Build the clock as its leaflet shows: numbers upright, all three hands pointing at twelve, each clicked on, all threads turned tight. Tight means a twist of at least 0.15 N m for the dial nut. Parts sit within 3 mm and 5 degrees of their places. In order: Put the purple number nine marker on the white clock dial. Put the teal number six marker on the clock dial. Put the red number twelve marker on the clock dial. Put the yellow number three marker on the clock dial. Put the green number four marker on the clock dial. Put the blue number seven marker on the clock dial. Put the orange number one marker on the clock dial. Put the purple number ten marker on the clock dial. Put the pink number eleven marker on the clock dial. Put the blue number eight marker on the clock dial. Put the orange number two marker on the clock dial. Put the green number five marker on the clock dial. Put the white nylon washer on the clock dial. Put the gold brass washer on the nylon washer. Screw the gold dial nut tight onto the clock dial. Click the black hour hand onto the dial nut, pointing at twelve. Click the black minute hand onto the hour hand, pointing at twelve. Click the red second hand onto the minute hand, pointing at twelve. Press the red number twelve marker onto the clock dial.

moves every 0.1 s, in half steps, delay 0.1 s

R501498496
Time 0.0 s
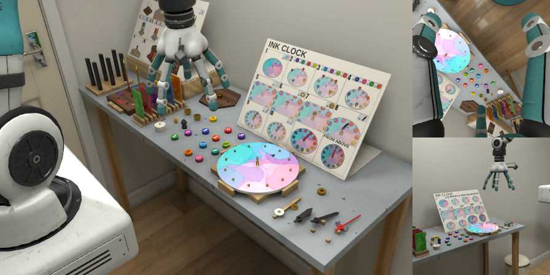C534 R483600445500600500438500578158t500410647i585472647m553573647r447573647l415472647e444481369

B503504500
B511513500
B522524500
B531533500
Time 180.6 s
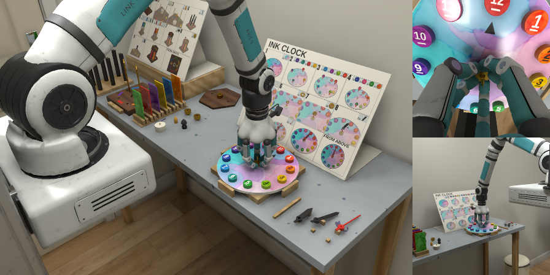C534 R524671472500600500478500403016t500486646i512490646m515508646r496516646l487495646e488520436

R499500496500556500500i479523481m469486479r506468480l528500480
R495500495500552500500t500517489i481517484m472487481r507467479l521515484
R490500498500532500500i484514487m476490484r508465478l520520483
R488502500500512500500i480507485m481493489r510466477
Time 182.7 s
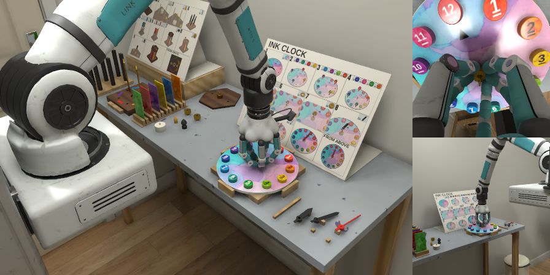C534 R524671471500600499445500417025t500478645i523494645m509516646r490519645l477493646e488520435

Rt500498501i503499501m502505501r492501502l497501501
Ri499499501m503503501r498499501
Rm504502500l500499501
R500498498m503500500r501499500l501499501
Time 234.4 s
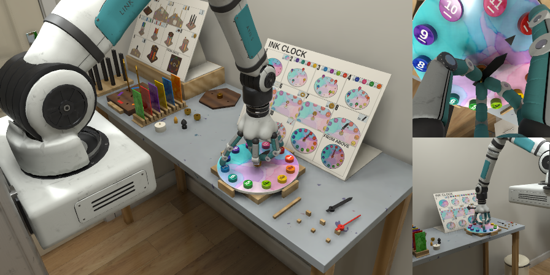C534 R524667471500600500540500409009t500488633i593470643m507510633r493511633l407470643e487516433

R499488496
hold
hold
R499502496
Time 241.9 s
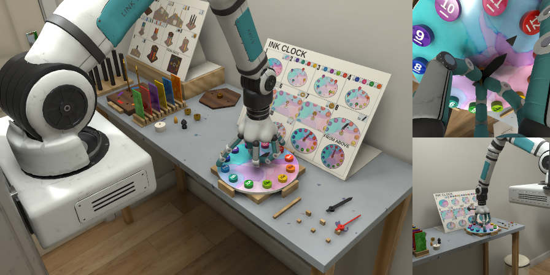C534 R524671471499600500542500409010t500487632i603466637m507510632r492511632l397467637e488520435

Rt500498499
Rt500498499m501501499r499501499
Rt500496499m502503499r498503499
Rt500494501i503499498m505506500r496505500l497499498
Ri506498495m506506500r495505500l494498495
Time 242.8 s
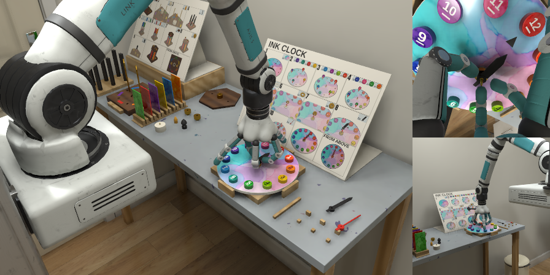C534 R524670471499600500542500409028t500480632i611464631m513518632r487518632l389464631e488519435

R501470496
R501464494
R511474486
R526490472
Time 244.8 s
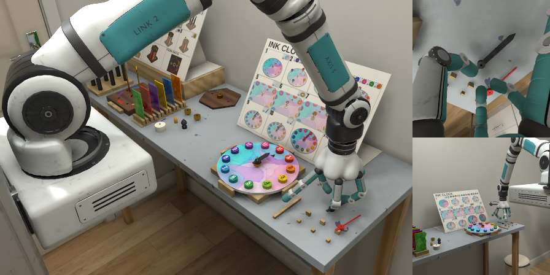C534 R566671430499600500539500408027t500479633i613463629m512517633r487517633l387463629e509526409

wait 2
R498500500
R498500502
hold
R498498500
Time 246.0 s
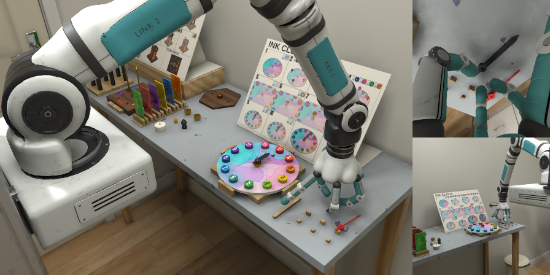C534 R566676430500600500537500407027t500479633i613463629m512517633r487517633l387463629e511530410

R498522498
R498516500
hold
hold
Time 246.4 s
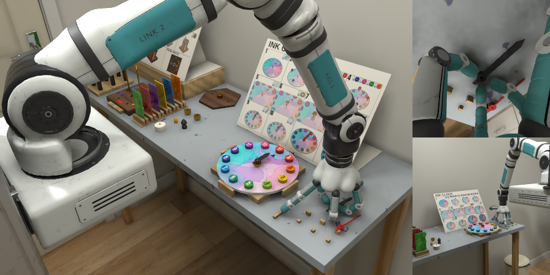C534 R566681430500600500537500407027t500479633i613463629m512517633r487517633l387463629e512534410

Rt500502500m499498500r501498500
Rt500505500m497496500r503496500
Rm497496500r503496500
Rt500505500m497496500r503496500
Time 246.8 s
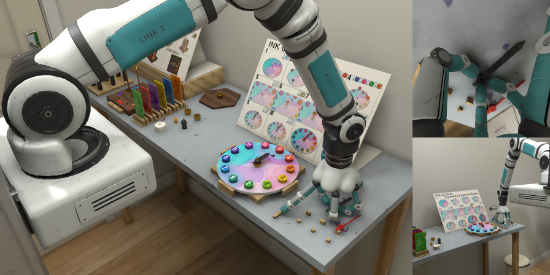C534 R566680430500600500537500407020t500483633i613463629m511515633r489515633l387463629e512533410

Rt500505500m497496500r503496500
Rt500505500m497496500r503496500
Rt500505500m497496500r503496500
Rt500502499m499498499r501498499
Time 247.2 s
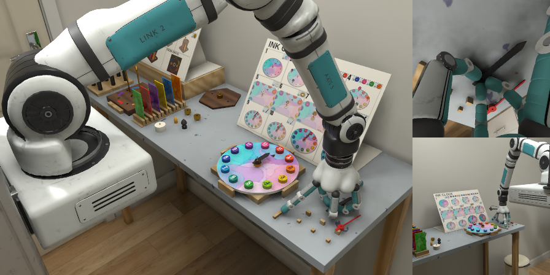C534 R566680430500600500537500407010t500488633i613463629m508511633r492511634l387463629e512533410

Rt500503497i497501503m498497497r502497497l503501503
R498500498i494502505r502497496l506502505
Rt500504497i493503506r503496496l507502506
Ri493502505r503496497l507502505
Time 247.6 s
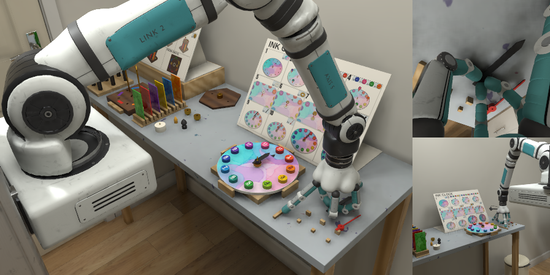C534 R566680430500600500537500407010t500488632i607465634m508510632r492511633l392465634e512533410

Ri494502505l506502505
Ri494502504l506502505
Ri494502504l506502505
Ri496502503l504501503
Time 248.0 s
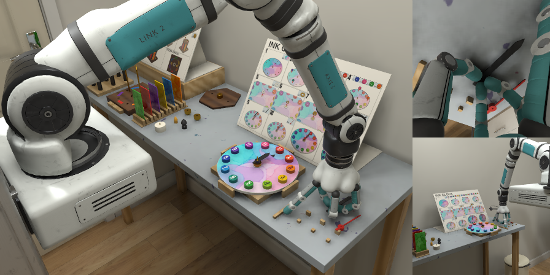C534 R566680430500600500537500407010t500488633i602467638m508510632r492511633l395466636e512533410

R498492500i494502504
R498484500
R498472500
R496462499500498500500
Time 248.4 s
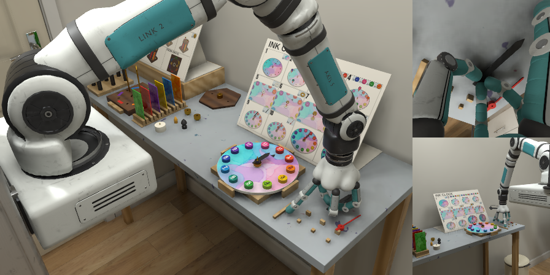C534 R566677430500600500537500407010t500488633i597469641m508510632r492511633l400467640e511531410

R488446508i498501501
R478436520500498500500
R460442539500496500500
R441460554i498500501
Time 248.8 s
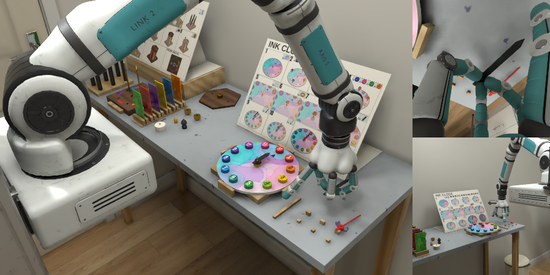C534 R561665435500600500539500408010t500488633i595469642m508510632r492511633l400467640e505521411

R431478564500498502500
R428490568500498502500
R428496568500496500500
R428500568
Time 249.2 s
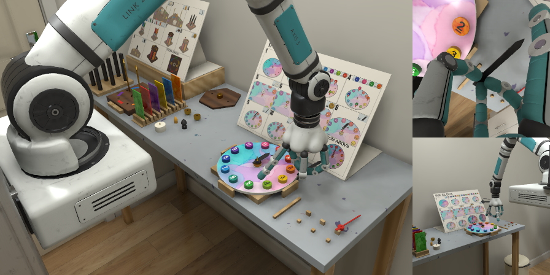C534 R546663449500600500541500409010t500488633i594469643m508510632r492511633l400467640e497516420

R428498568
R430498566502496500500
R434500559
R441504552500496502500
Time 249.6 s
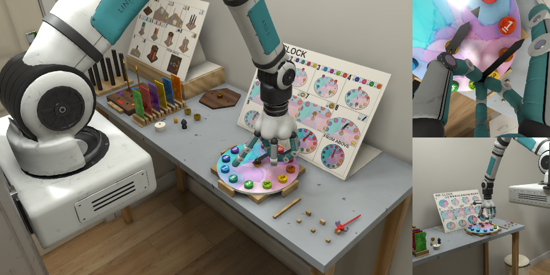C534 R531663464500600500543500410010t500488633i594469643m508510632r492511633l400467640e489514428

R455506542
R468510529
R483506513
hold
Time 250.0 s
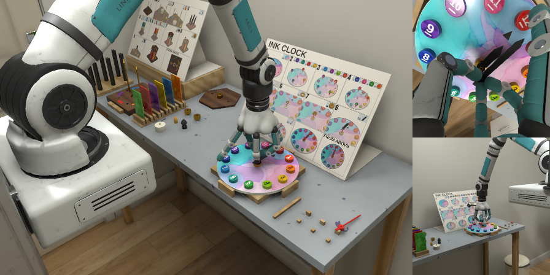C534 R523665471500600499544499410010t500488633i594469643m508510632r492511633l400467640e486515433

hold
Rm498498499r502495497
hold
hold
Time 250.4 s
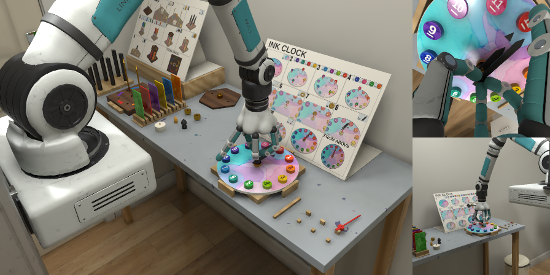C534 R524665471499600499544500410010t500488633i594469643m507510633r492511633l400467640e486515433

hold
R501498496
hold
hold
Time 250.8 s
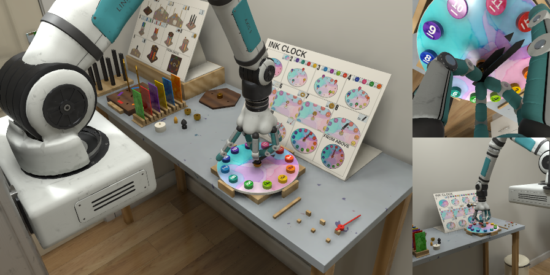C534 R524665471499600499544500410009t500488633i594469643m507510633r492511633l400467640e486515433

hold
R500500498502496500500
R502504498502492498500
R500510498
R500512498500498500500
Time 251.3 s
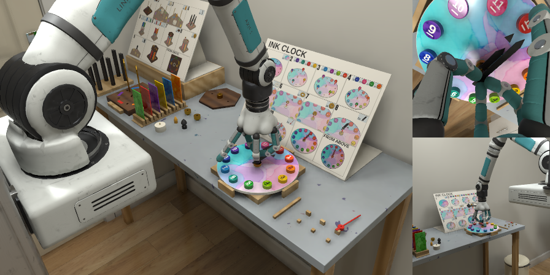C534 R524666471500600500547500412009t500488633i594469643m507510633r492511633l400467640e487516433

R500512498
R500510498
R498508498
R498504498
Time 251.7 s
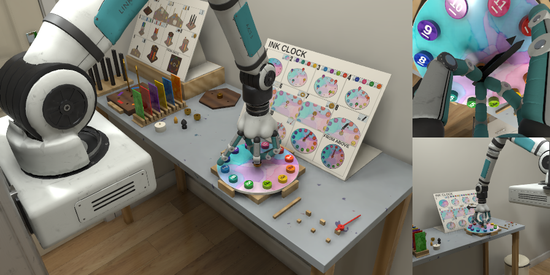C534 R524668471500600500547500412009t500488633i594469643m507510633r492510633l400467640e488518434

hold
hold
R498500498500498500500
R498502498500496500500
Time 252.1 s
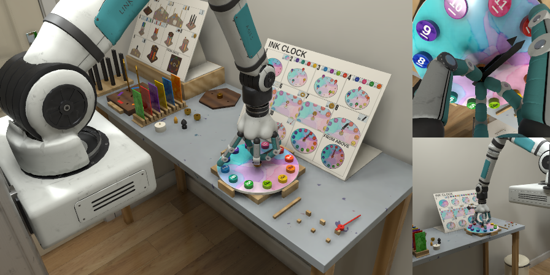C534 R524669471500600500548500412009t500488633i594469643m507510633r492511633l400467640e488518434

R500506498
R500510498
R498514498
R498516498
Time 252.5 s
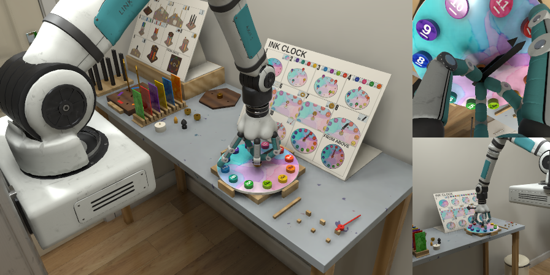C534 R524669471500600500549500413010t500488632i594469643m507511632r492511633l400467640e488519435

R498514498m498496498r503496498
hold
hold
R498504498
R498496498t500503499m499497499r502497498
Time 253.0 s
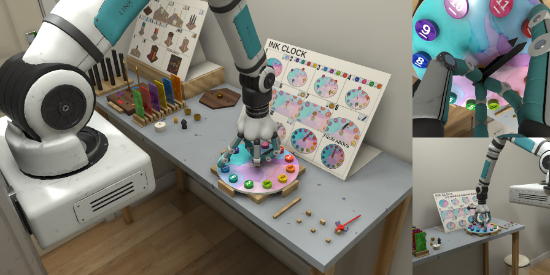C534 R524669471500600500549500413010t500488632i594469643m507511632r492511633l400467640e488519435

R498496498t500501499m499499499r501499499l499500500
Rt500500499m500500499r500500499
Rt500499499m500501499r499501499
Rt500498499m501501499
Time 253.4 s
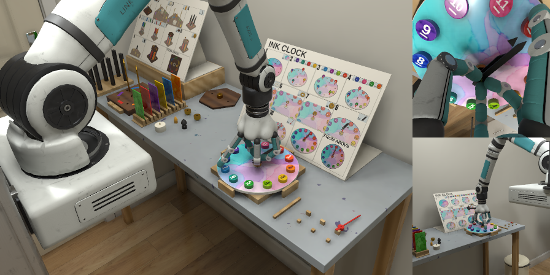C534 R524669471500600500549500413010t500488632i594469643m507511632r492511633l400467640e488518434

Rt500498500m501501500r499501499l501500501
Rt500496500m502503500r498503499
Rt500493501i506498496m504505501r496506500l496499497
Ri512496492r495506499l492498494
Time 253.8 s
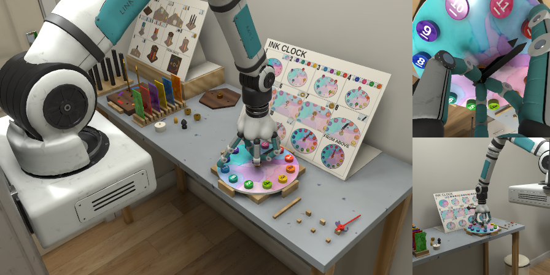C534 R524669471500600500549500413016t500485631i594469643m508513632r490513633l400467640e488518434

R501496496i513496491m503503501r497504500l491497493
Ri512496491r499501500l493498495
Ri509497493m501501500l496499496
Rr501499500l496499496
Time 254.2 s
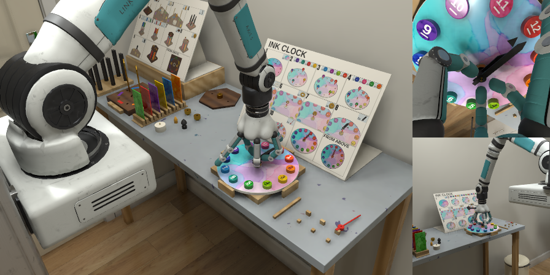C534 R524669471500600500549500413026t500480632i607465634m512516633r487518632l392465634e488518434

R498490498i504499497l495498495
R498482498
R500476498
R501476494i501500499
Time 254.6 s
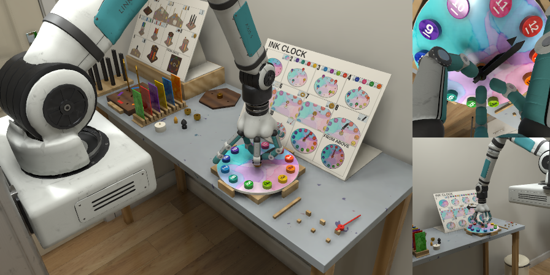C534 R524667471500600500549500413026t500480632i612463630m512517633r488517632l388463630e487516433

R511482484
R522492468500498500500
R536498448500494502500
R548500432500490502500
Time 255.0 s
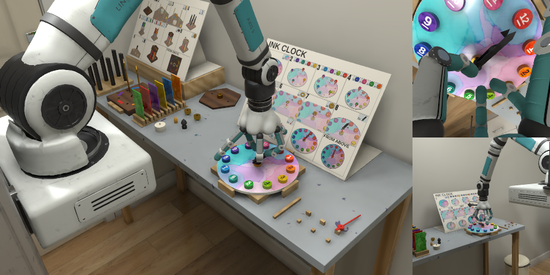C534 R527664466500600500550500413026t500480632i611464631m512517633r488517632l388463629e489514429

R556500419500488502500
R559498413497484504500
R561498414497482504500
R563498414497482504500
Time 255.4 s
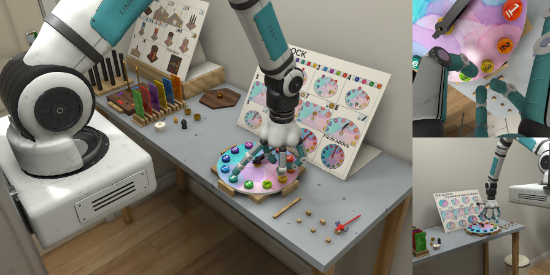C534 R539664449497600499559501419026t500480632i611464631m512517633r488517632l388463629e497515419

R563498414499482504500
R561498414500482502500
R561500414498482502500
R561502414497482504500
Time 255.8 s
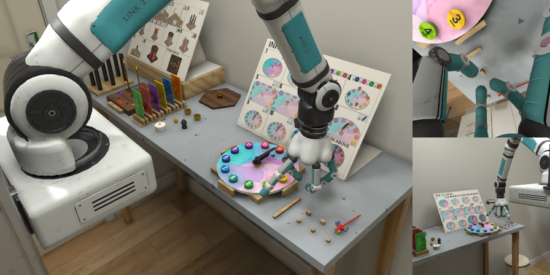C534 R553664431495600498569502428026t500480632i611464631m512517633r488517632l388463629e504518409

R556506421499484504500
R548512432499484504500
R534520451498486502500
R520526471498488502500
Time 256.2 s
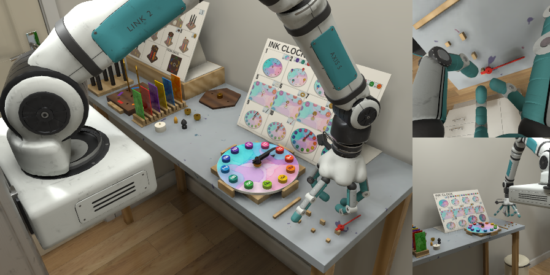C534 R565666415492600497578504437026t500480632i611464631m512517633r488517632l388463629e510524401

R507518487
R501506496500498500500
R498498500
hold
